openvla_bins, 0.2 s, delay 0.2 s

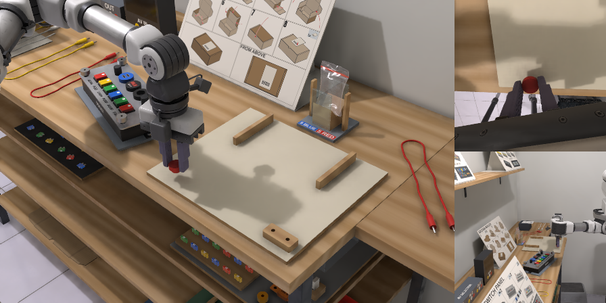R -99 20 1125, 3 80 60, 87 27 -40, 26. Base. Camera 736, -4 -80 -60

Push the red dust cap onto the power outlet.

113 96 151 127 113 116 0 128 128 128
